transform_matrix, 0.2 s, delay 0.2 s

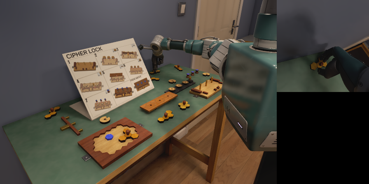R 265 -801 29, 0 0 -100, -6 -100 0, 27, tips 15 26 124, 24 68 125, 6 68 125, -10 41 66, -21 39 59. Base. Camera 328 431 461, 4 -90 -44, -100 -3 -3
matrix: 0.998 -0.061 0.000 0.265 -0.061 -0.998 0.003 -0.801 0.000 -0.003 -1.000 0.029; gripper: 0.027; thumb: 0.015 0.026 0.124; index: 0.024 0.068 0.125; middle: 0.006 0.068 0.125; ring: -0.010 0.041 0.066; little: -0.021 0.039 0.059
base: 0.000 0.000 0.000

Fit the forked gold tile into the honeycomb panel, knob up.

matrix: 0.998 -0.060 0.000 0.265 -0.060 -0.998 0.003 -0.801 0.000 -0.003 -1.000 0.028; gripper: 0.017; thumb: 0.015 0.031 0.124; index: 0.024 0.063 0.125; middle: 0.006 0.063 0.125
